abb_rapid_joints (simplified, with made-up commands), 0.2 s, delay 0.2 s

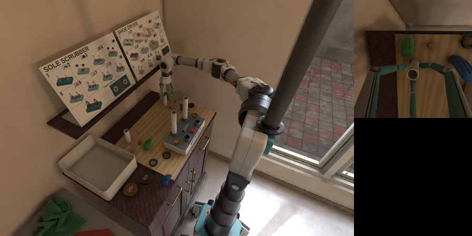R joints 76 50 -79 48 -97 78 28, 673 -463 91, 10 0 -99, -86 50 -9, 41, tips 0 -27 200, 23 13 200, -24 14 199. Torso joints 496. Base. Camera 44 551 1019, 33 -64 -69, -89 -46 0
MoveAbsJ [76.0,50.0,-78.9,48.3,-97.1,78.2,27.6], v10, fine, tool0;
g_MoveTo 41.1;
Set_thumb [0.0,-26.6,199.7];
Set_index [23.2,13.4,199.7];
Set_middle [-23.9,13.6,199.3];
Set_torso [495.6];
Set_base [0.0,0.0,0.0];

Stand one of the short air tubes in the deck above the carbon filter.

MoveAbsJ [75.5,50.0,-78.9,48.1,-97.1,77.6,27.5], v10, fine, tool0;
g_MoveTo 11.0;
Set_thumb [0.0,3.3,190.5];
Set_index [-11.5,-6.3,185.7];
Set_middle [10.0,-6.2,186.3];
Set_base [0.0,-0.1,0.0];
